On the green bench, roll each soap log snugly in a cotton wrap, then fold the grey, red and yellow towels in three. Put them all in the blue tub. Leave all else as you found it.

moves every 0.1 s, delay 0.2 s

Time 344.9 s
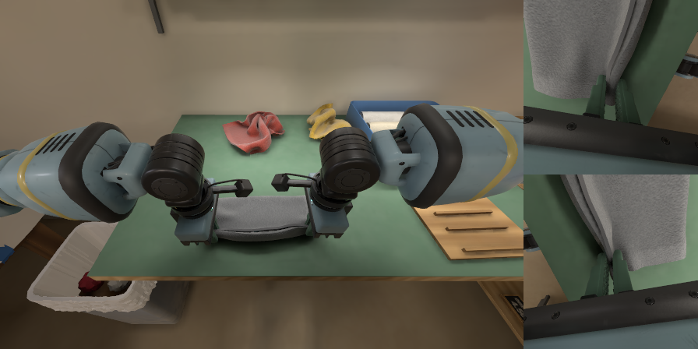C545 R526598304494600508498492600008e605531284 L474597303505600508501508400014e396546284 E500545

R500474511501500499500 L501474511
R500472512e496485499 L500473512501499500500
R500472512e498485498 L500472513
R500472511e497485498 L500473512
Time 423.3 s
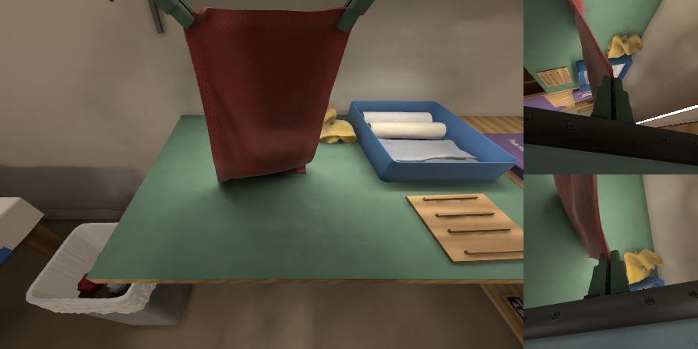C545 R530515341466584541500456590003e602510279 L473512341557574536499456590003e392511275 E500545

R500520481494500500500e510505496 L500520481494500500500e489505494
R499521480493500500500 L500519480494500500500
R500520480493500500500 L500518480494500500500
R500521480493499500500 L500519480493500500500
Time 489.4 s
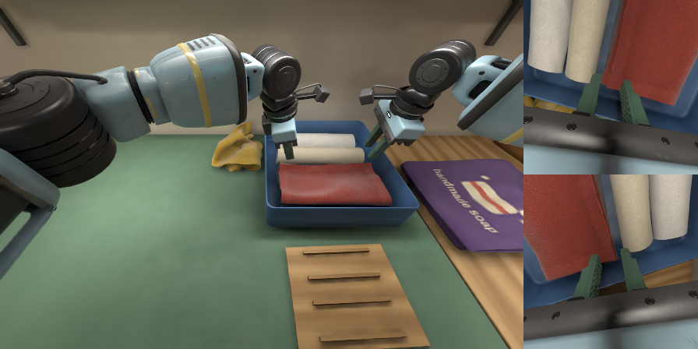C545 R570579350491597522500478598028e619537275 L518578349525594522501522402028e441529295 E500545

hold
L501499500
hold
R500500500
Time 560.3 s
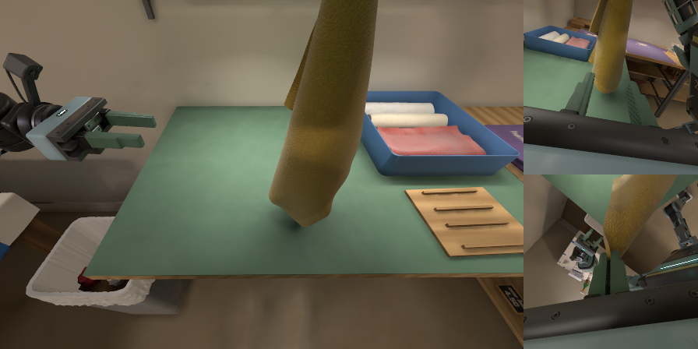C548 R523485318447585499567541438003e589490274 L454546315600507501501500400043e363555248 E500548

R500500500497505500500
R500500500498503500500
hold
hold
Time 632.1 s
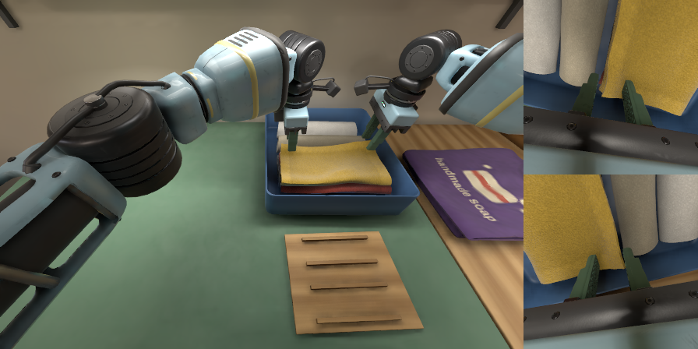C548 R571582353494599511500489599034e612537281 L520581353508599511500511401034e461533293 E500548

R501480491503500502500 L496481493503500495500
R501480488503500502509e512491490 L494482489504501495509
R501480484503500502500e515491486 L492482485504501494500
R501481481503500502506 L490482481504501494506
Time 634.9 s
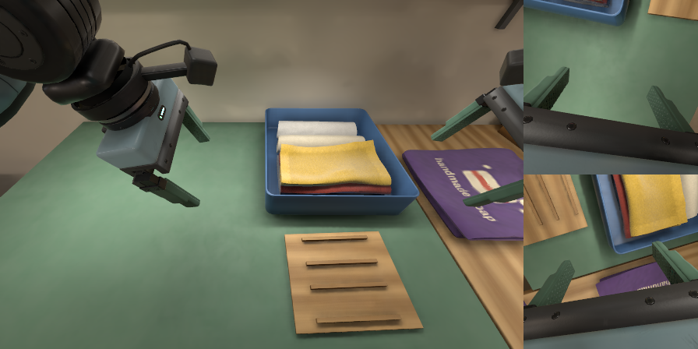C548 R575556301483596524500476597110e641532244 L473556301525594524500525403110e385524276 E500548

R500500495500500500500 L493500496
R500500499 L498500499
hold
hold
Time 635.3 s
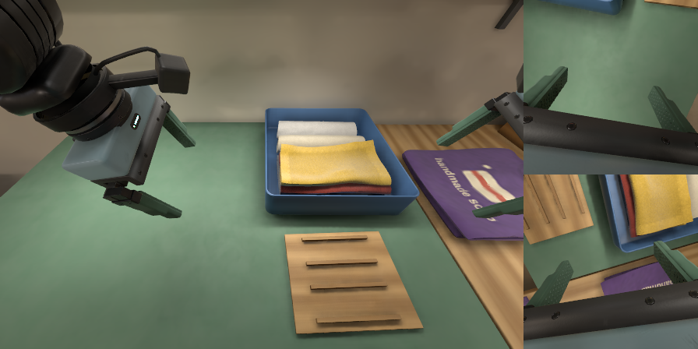C548 R575556298483596524500476597110e641533242 L470556298525594524500525403110e383524274 E500548

hold
hold
hold
hold
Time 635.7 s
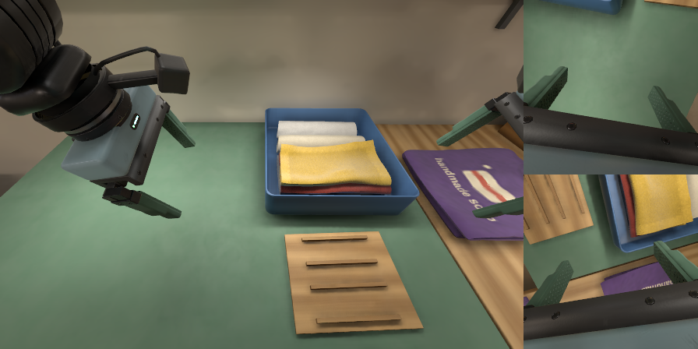C548 R575556298483596524500476597110e641533242 L470556298525594524500525403110e383524274 E500548

hold
hold
hold
hold
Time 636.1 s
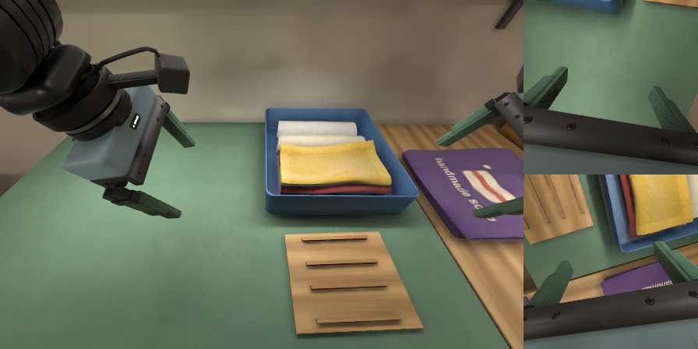C548 R575556298483596523500476597110e641533242 L470556298525594524500525403110e383524274 E500548

hold
hold
hold
hold
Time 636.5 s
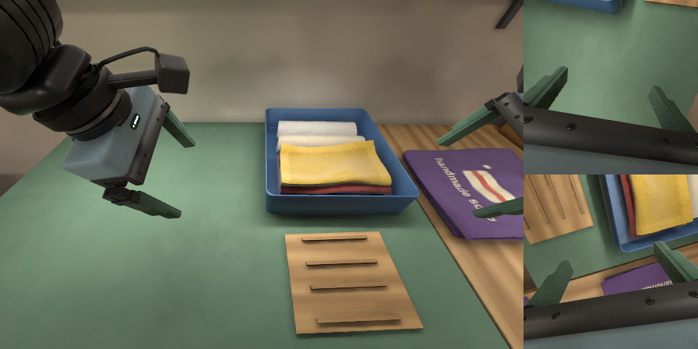C548 R575556298483596524500476597110e641533242 L470556298525594524500525403110e383524274 E500548

done
